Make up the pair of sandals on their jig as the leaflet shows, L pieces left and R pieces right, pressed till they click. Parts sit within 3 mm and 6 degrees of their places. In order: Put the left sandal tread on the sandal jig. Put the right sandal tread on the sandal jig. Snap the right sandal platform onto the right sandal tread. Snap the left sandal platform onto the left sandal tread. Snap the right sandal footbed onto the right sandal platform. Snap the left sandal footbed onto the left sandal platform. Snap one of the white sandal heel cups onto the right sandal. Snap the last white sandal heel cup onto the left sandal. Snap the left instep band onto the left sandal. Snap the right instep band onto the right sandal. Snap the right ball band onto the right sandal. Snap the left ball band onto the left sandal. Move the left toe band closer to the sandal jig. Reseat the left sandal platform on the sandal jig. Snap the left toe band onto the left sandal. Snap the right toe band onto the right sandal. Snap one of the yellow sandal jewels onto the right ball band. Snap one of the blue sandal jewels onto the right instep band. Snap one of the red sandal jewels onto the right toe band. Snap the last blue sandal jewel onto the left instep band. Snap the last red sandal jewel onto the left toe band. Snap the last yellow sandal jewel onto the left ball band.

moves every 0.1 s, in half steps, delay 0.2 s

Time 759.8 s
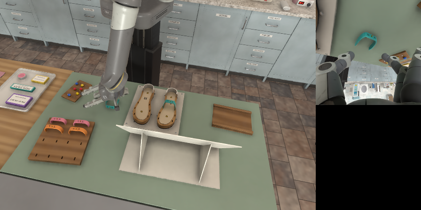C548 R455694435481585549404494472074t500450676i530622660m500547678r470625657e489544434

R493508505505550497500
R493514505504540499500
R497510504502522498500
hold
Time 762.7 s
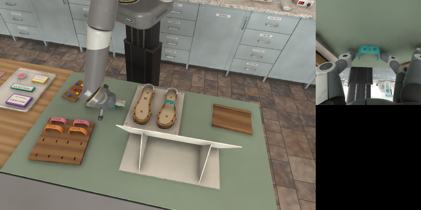C548 R455708436509582557401499517065t500453676i530621660m500542678r470625657e470560427

Rt500505500m500495500
Rm500495500
Rm500494500
Rt500501500m500498499
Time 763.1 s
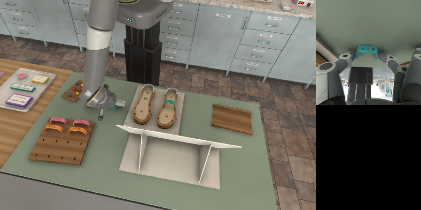C548 R455708436509582557401499517059t500454676i530621660m500536678r470625657e470560427

Rt500504500i500502498m500494499r500498502
R496510499500500508500t500507499i500499501m500490497r500493506
Rt500509499i500494504m500488497r500493506
Ri500492506r500492506
Rt500510500i500492506r500492506
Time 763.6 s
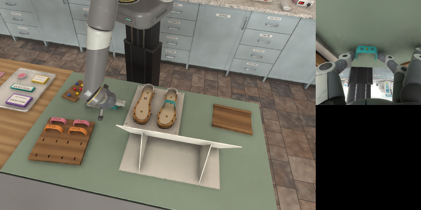C548 R455708436509582557401499516057t500453675i530619662m500534678r470621660e470560427

Ri500492505r500492506
Ri500492505r500492505
Rt500510499i500492505r500492505
Ri500492505r500492505
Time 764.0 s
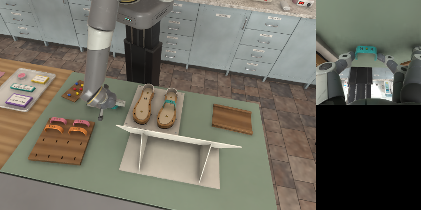C548 R455708436508582557401498516057t500453676i530613666m500533677r470612667e471560427

Rt500506500i500505496r500505496
Ri500505496r500505497
hold
Ri500505496r500505496
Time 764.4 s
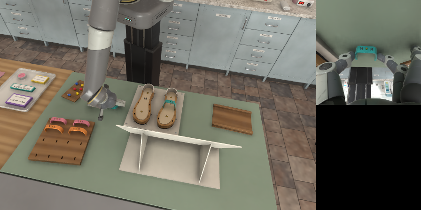C548 R455708436508582557401498516057t500453676i530613666m500533677r470607670e471560427

Ri500505496m500490498r500505496
Rt500504500r500505496
Ri500503498r500505496
Ri500502498r500505496
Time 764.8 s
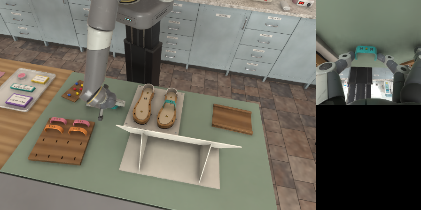C548 R455708436508582557401499516057t500452676i530619661m500533677r470613666e470560427

Ri500502498r500505496
Ri500503498
Rt500503500i500501500
Ri500501500
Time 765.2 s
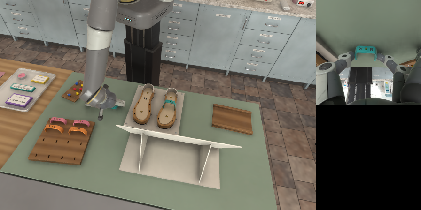C548 R454708436508582557401499516057t500452676i530622659m500532677r470619661e470560427

Ri500501499
R500500500496502507500i500501499m500495499
R498482498490502508500i500501499
R498470498478500510500t500502500
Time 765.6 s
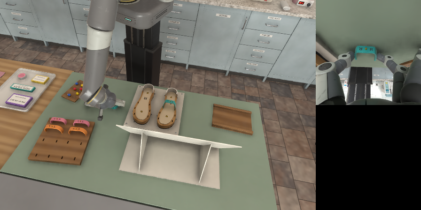C548 R454708437508582557401499516057t500451675i530624658m500531677r470620660e470559427

R498468500463498511500e537418528
R498474500455498511500i500501499e528418532
R496482497453498511500e489426532
R496486497456498507500e455438531
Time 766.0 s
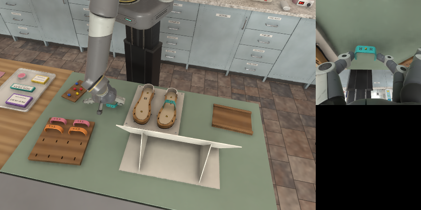C548 R454703435503592538401496516058t500451676i530623659m500532677r470620660e475543432

R496488499458500506500i500501499
R496490501462500506500
R496492499464498507500
R496492497462498506500
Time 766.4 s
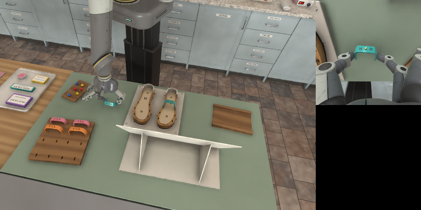C548 R453700434497600506402495517058t500451676i530622660m500532677r470620660e461532439

R497492495460498506500
R497494495460498504500
R499496496460498504500
R499498496458498504500
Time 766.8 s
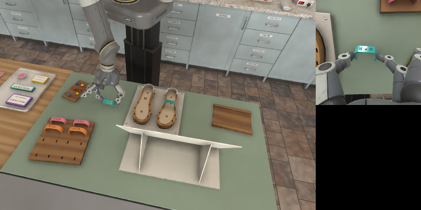C548 R452698433490597478402494517058t500451676i530621660m500532677r470620660e439534443

R501498496459498502500
R499498496459498502500
R499500496458498504500
R499504496458498504500
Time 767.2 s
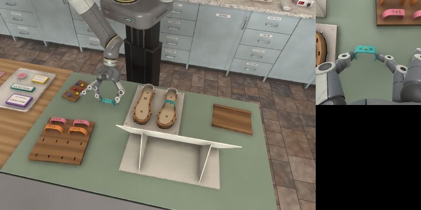C548 R451696432488586451401496517058t500451676i530621660m500532677r470620660e424549442

R498508498460498504500
R498514498460498504500
R498516498467500503500
R500510498482500500500
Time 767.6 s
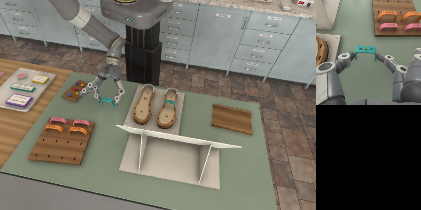C548 R450696431486568428401497516058t500451676i530621660m500532677r470620660e411575444

hold
hold
hold
R498512500496500499500
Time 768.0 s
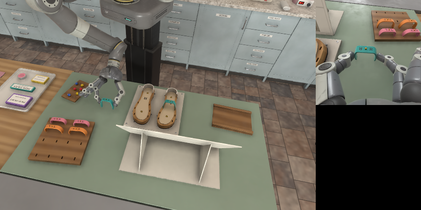C548 R450698430486559421401498516058t500451676i530621660m500532677r470620660e407583447

R498522502494500499500
R500522502496498499500
R500518500e506522499
R500514500498500500500e507518497
